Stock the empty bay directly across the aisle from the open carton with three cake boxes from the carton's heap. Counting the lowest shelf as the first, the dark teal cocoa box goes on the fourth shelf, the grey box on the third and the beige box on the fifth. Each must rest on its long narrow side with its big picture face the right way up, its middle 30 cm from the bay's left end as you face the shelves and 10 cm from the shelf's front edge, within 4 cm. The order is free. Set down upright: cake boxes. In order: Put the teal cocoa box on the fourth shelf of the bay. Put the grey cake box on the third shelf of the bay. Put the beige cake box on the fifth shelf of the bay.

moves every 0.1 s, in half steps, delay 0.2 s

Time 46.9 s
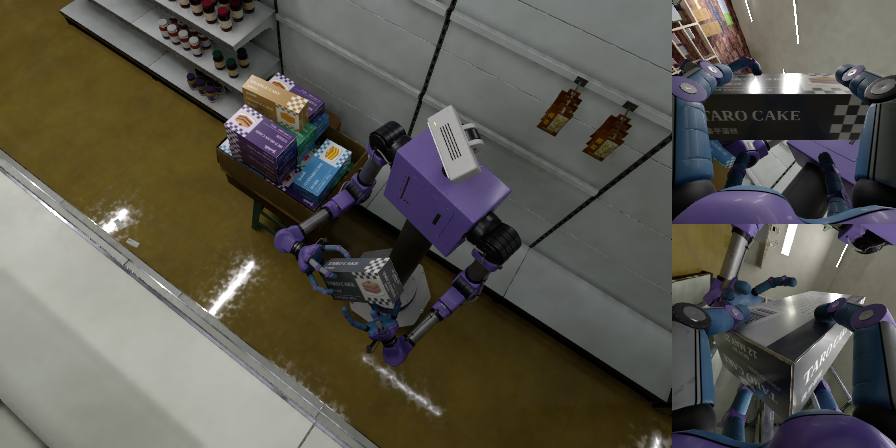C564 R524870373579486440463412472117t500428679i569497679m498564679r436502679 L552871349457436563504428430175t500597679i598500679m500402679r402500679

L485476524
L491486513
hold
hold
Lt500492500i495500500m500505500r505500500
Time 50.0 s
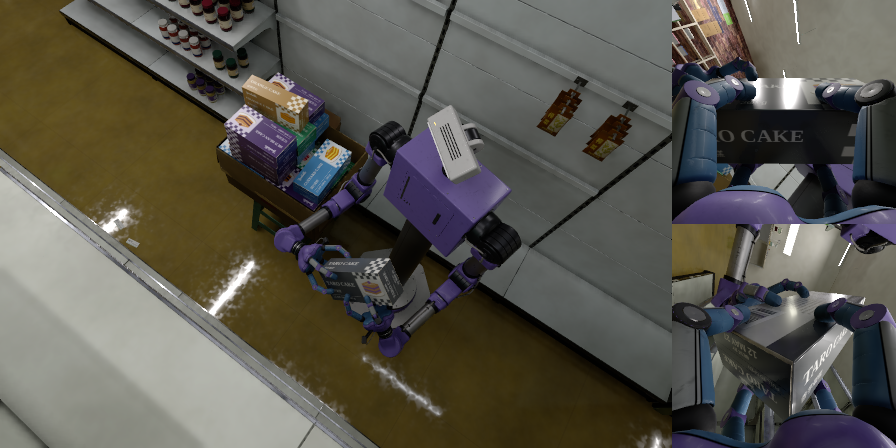C564 R524870373579488440464411471117t500428679i569497679m498564679r436502679 L547864357457436563504428430116t500568678i565503678m497432679r433497678

Rt500495500i506501500m501505500r495499500
Rt500484500i518503500m503523500r478498500 Lm508517497r517512497
Rt500482500i518504500r478498500
Rt500492500i510503500m502514500r486499500
Rt500502499m501503499r497499499 Li484490497m509517497r517513497
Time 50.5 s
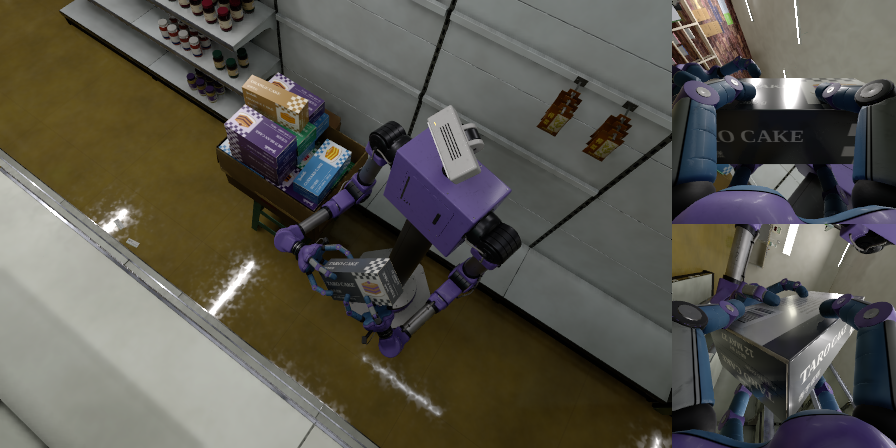C564 R524870373579487440463411471143t500416679i581498679m499578680r421501679 L547864357456436563504428430116t500568678i565503678m497432678r433497678

Rt500505500i498500500r501500500
R498502502
R483504513 Li484489497m510517497
R466508526
R452512537 L500498502
R445514542 Lt500488499i484488497m511518498
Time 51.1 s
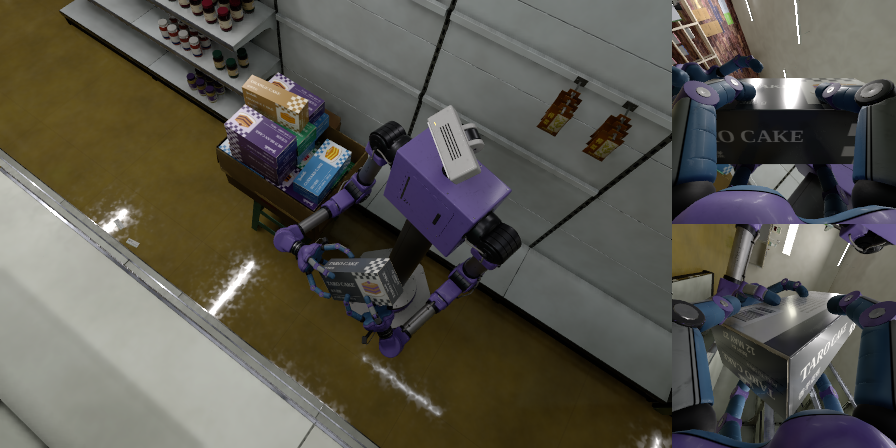C564 R523870373579487440463411472152t500414679i586500679m500585679r414500679 L547864357456436563504428431116t500568678i565502678m497432678r433497678

R445514542
R450512537
R471508523
R490502508 Li484488497m512518497
hold
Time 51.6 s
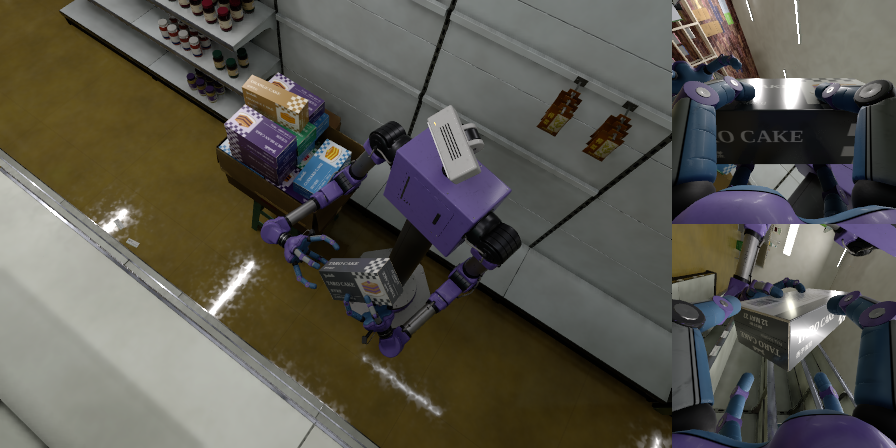C564 R509874384579487440464411471152t500414679i586500679m500586679r414500679 L547864357456436563504428431117t500568679i565502678m497431678r433497678

hold
hold
Li483488497m513518497r516514497
hold
R500500498
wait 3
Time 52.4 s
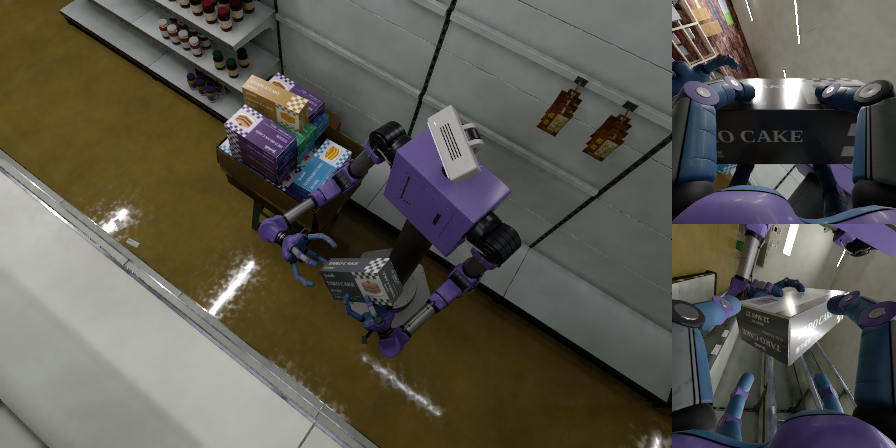C564 R507874385579487440463411471152t500414679i586500679m500586679r414500679 L547864357456436563504428431117t500568679i565502679m498431678r433497678

R502500500t500488500i512500500m500512500r488500500 L500498500503504496500
L500498500505510493500
L500498500511516486500
R500500500498500498500 L500498502517524477500
R502500500 L500498502523532468500
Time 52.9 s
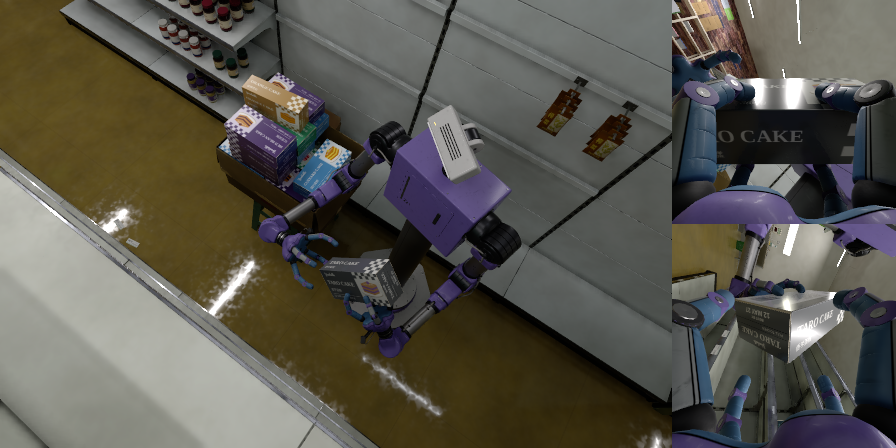C564 R508874385579487440463411471173t500403679i596500679m500596679r404500679 L547864357457436564498430429117t500568679i565502679m498431678r433497678

R502500500500502498500 L500498500528540461500
R502500500500502498500 L500498500534548454500
R504500503498502498500 L500498500537552448500
R504500501498502498500 L500498500539556445500
R504500501498502498500 L500498502542560441500
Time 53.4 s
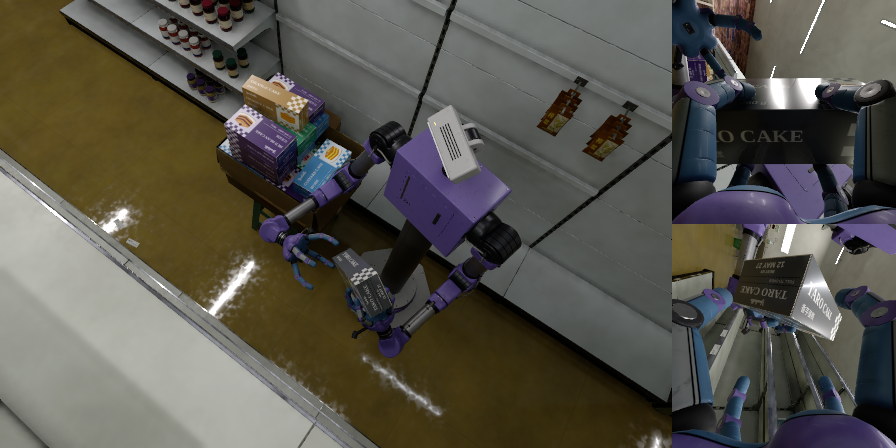C564 R508874385578485439462412472176t500402679i597500679m500597679r402500679 L547864357457436564449459425117t500568679i565502679m498431678r433497678

R502502500498502498500 L500498502542560441500
R502502500498502498500 L500498500540560441500
R502500500498502498500 L500498500540560441500
R502500500 L500498500542558441500
R504500503500502498500 L500498502542558443500
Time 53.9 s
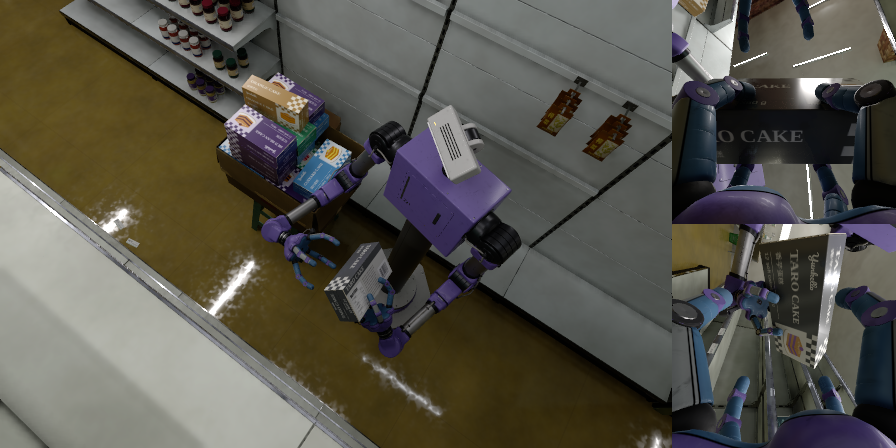C564 R509874385577482438459412475176t500402679i597500679m500597679r402500679 L547864357457437564410524463117t500568679i565502679m498432678r433497678

R504500501499502496500 L500498500542560443500
R502500500 L500498500542560441500
R502500500498502498500 L500498500540558443500
R504500501 L500498500537554448500
R504500501498502498500 L498498500534548454500
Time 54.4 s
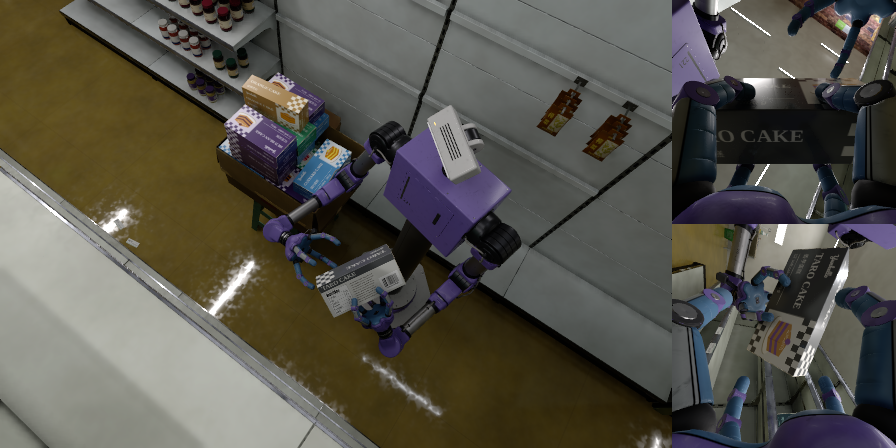C564 R509874385575480437457413476176t500402679i597500679m500597679r402500679 L547864357456436563437572529117t500568679i565502679m498432678r433498678

L500498500528542459500
L500498502523534466500
L500500500519526475500
L500498500513518484500
R502500500 L500498500508510491500
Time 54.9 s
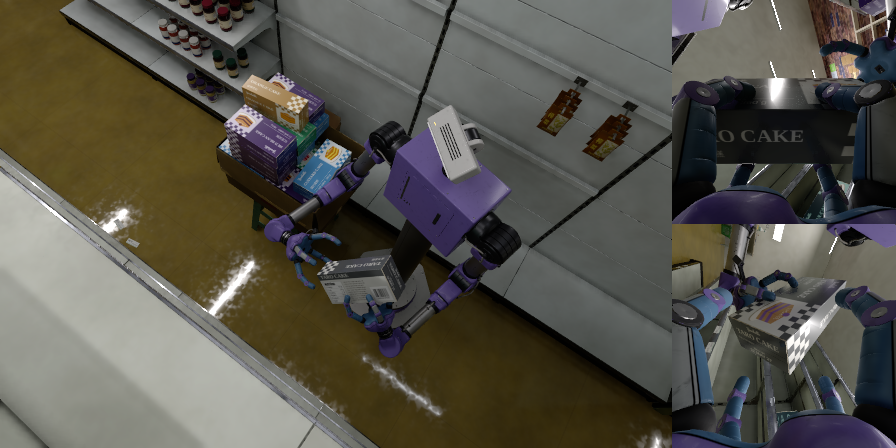C564 R510874385574478436455414477176t500402679i597500679m500597679r402500679 L547864357456437564487575565117t500568679i565502679m498432678r433498678

hold
hold
L500498502500500500500
hold
R505498497
R518496483498502498500
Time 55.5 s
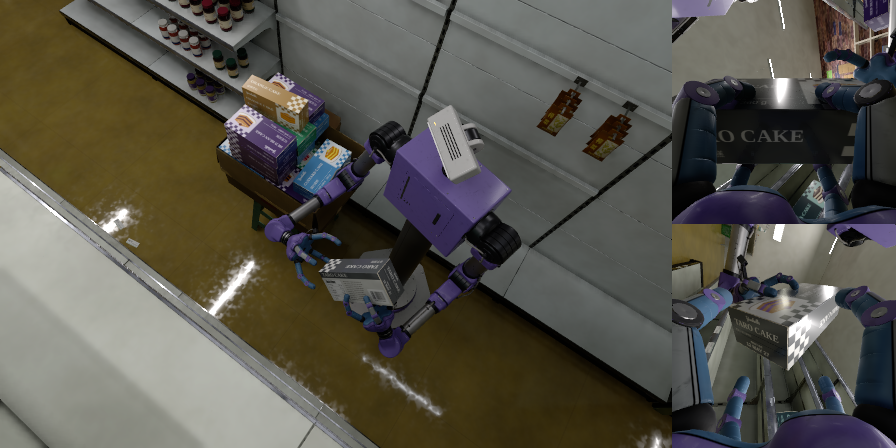C564 R510874386574478436455414477176t500402679i597500679m500597679r402500679 L547864357457436564496572569117t500568679i565502679m498432678r433498678

R532492470
R544490462
R547488458
R544486462
R537486467
